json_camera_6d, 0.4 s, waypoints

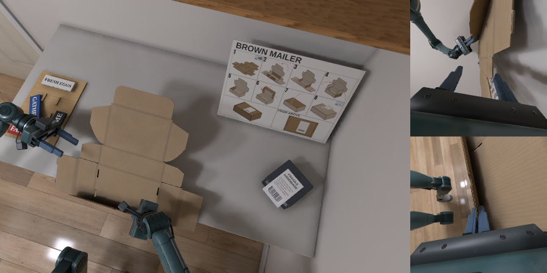R -234 266 941, -48 12 87, 29 -91 29, 3. L -454 34 918, 85 53 7, 19 -43 88, 70. Base. Camera 1792, 0 -36 -93
{"right": {"position": [-0.234, 0.266, 0.941], "rotation": [-0.827, -0.387, -0.409, 0.286, -0.914, 0.287], "gripper": 0.003}, "left": {"position": [-0.454, 0.034, 0.918], "rotation": [-0.497, 0.734, 0.464, 0.193, -0.427, 0.883], "gripper": 0.070}, "base": [0.000, 0.000, 0.000]}

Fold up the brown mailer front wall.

{"right": {"position": [-0.232, 0.262, 0.958], "rotation": [-0.813, -0.417, -0.407, 0.294, -0.897, 0.331], "gripper": 0.000}, "left": {"position": [-0.444, 0.037, 0.917], "rotation": [-0.496, 0.734, 0.464, 0.194, -0.427, 0.883], "gripper": 0.070}, "base": [0.000, 0.000, 0.000]}
